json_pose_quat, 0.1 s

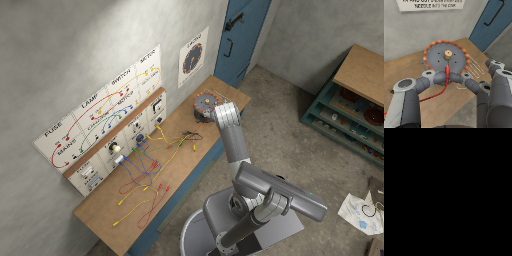R 715 -164 1028, 81 -14 -57, -8 -99 14, 5, tips 0 -16 160, 30 94 177, 0 12 161, -30 94 176. Base. Camera -119 443 2381, 47 -26 -85, -38 -92 7
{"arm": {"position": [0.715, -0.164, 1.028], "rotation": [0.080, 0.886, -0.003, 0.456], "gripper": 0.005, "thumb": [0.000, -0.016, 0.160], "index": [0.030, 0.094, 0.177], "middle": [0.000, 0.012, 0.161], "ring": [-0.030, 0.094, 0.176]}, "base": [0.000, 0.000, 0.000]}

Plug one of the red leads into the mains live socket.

{"arm": {"position": [0.720, -0.178, 1.037], "rotation": [0.088, 0.884, -0.013, 0.458], "gripper": 0.000, "thumb": [0.000, -0.006, 0.154], "middle": [0.000, -0.002, 0.153]}}
